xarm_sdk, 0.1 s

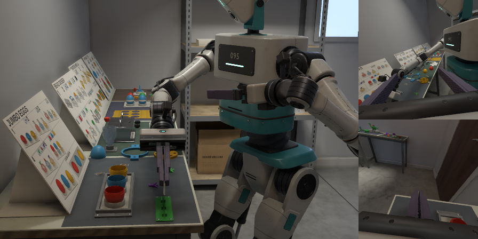R 580 271 901, 38 76 -52, 89 -45 0, 3. L 348 241 1110, 4 -99 -15, -100 -4 0, 128. Base. Camera 1081 1181 1325, -50 -83 -24, -86 51 1
right.set_servo_cartesian([580.5, 271.4, 900.8, 179.5, -58.7, 63.8])
right.set_gripper_position(19)
left.set_servo_cartesian([347.8, 240.7, 1109.5, -178.6, -81.4, -89.3])
left.set_gripper_position(850)
base.move(0.0, 0.0, 0.0)

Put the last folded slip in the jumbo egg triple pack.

right.set_servo_cartesian([593.0, 256.5, 902.4, 175.2, -58.0, 67.5])
right.set_gripper_position(0)
left.set_servo_cartesian([347.8, 240.7, 1109.6, -178.6, -81.4, -89.4])
